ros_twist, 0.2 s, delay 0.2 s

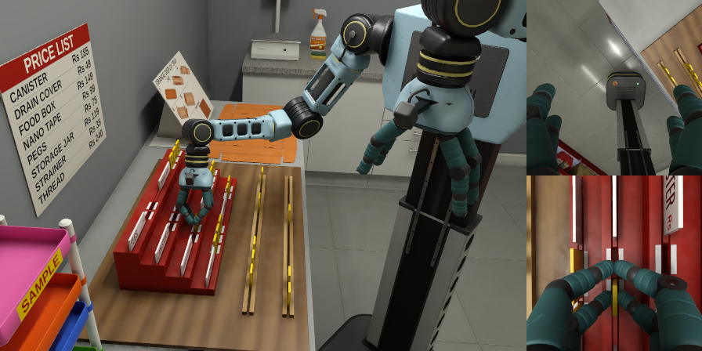R 487 -409 111, 30 26 -92, 65 -76 0, 0, tips 19 -6 130, 19 7 130, -19 9 131, -19 -8 131. L 539 134 492, 0 0 -100, 0 -100 0, 112, tips 19 66 131, 19 -66 131, -19 -66 131, -19 66 131. Base. Camera 1027 304 774, -64 -57 -51, -68 73 4

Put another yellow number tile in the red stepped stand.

right_twist: {linear: {x: 0.000, y: 0.000, z: 0.009}, angular: {x: 0.00, y: 0.00, z: 0.00}}
right_gripper: {position: 0.012}
right_thumb: {thumb_x: 0.000, thumb_y: -0.037, thumb_z: 0.006}
right_index: {index_x: 0.000, index_y: 0.041, index_z: 0.008}
right_middle: {middle_x: 0.000, middle_y: 0.044, middle_z: 0.007}
right_ring: {ring_x: 0.000, ring_y: -0.048, ring_z: 0.007}
left_twist: {linear: {x: 0.000, y: 0.000, z: 0.000}, angular: {x: 0.00, y: 0.00, z: 0.00}}
left_gripper: {position: 0.112}
left_thumb: {thumb_x: 0.000, thumb_y: 0.000, thumb_z: 0.000}
left_index: {index_x: 0.000, index_y: 0.000, index_z: 0.000}
left_middle: {middle_x: 0.000, middle_y: 0.000, middle_z: 0.000}
left_ring: {ring_x: 0.000, ring_y: 0.000, ring_z: 0.000}
cmd_vel: {linear: {x: 0.000, y: 0.000}, angular: {z: 0.00}}
